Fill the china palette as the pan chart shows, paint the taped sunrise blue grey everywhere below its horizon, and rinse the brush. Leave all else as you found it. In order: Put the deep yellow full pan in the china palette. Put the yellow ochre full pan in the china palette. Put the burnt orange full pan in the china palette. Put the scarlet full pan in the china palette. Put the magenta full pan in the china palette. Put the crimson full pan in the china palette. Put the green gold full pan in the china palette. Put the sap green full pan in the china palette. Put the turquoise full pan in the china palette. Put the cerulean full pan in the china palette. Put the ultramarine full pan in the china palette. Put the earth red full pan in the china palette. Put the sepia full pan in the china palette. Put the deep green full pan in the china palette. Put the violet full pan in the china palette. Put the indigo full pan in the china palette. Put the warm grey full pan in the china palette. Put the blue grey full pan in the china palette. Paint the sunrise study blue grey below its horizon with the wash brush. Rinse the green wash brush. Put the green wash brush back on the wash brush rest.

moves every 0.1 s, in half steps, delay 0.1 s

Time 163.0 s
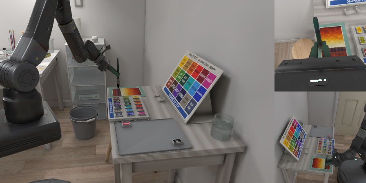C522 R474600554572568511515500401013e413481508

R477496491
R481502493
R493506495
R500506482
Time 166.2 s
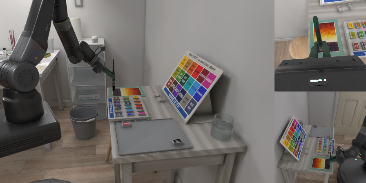C522 R468601547572568510515499401013e411479506

R495500540
R496492526
R498484512
R498472516
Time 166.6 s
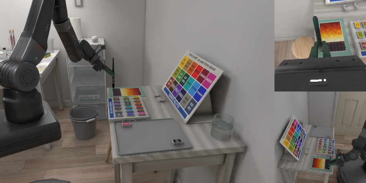C522 R467599553572569511515500401013e409479508

R496468526
R496476528
R497486522
R499494510
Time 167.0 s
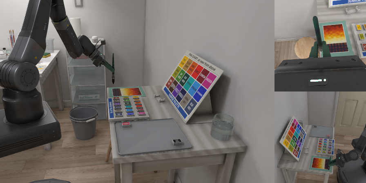C522 R467595558572569511515500401013e405478508

hold
hold
R500500498
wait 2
R501498496
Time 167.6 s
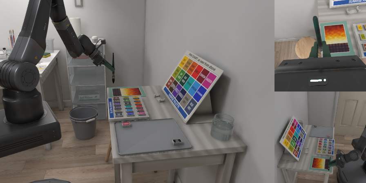C522 R467595559572569511515500401013e405478508

hold
hold
hold
R510496487
R524494471500502500500
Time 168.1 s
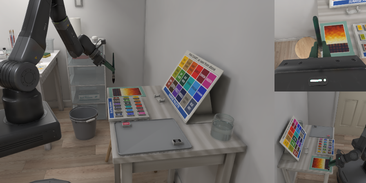C522 R467595559572569511515500401013e406478507

R543488449502506500500
R558486431500508500500
R567484420500508500500
R572482417500508498500
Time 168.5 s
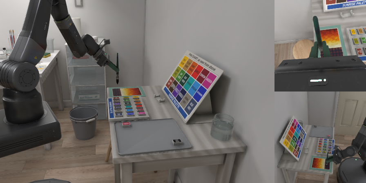C522 R477593547572569508511500401013e412475499

R572482417500508498500
R570482417500508500500
R570482419500510500500
R572482419500510500500
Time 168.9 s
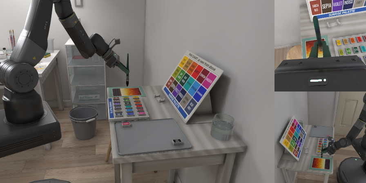C522 R493589530573569504505500400013e418473488

R572482419500508500500
R570482417500508500500
R570482417500510498500
R570482419500510498500
